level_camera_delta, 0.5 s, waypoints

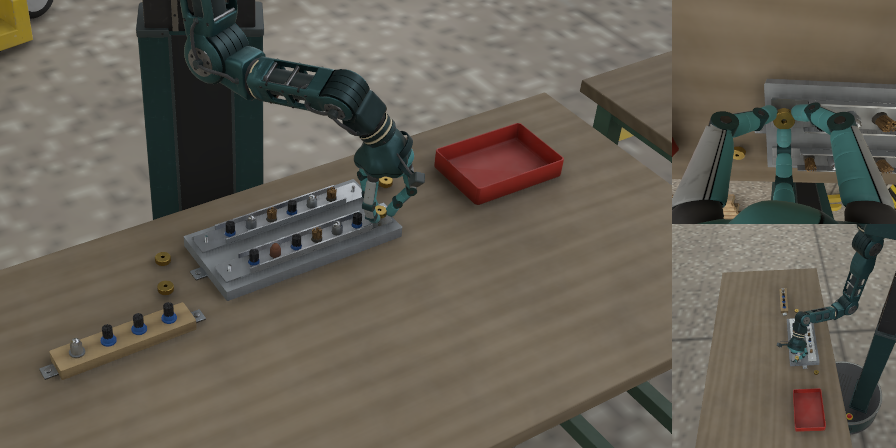R 120 1185 1522, 0 100 0, -100 0 -7, 20, tips 0 -18 152, 16 9 152, -15 9 152. Base. Camera 1229, 2 63 78, 100 -4 0

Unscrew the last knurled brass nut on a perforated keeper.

R500500500500383500484t500506498i493496497m507496497 B500500500
